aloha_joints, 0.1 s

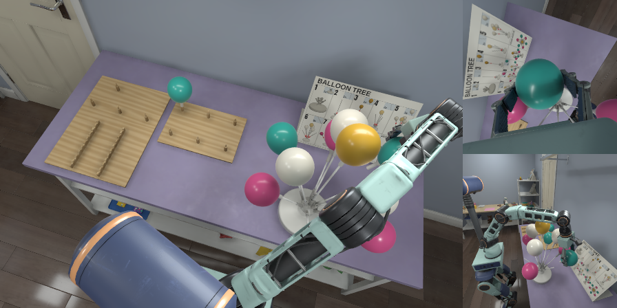R joints 45 36 17 58 -6 74 23, 570 -365 374, 24 -7 -97, -80 -58 -16, 96. Torso joints 377. Base. Camera -66 29 1225, 48 10 -87, 29 -96 5
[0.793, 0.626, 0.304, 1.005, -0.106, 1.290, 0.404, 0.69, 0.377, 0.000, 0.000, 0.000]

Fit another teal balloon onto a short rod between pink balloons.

[0.857, 0.658, 0.313, 1.022, -0.067, 1.314, 0.331, 0.66, 0.377, 0.000, 0.000, 0.000]
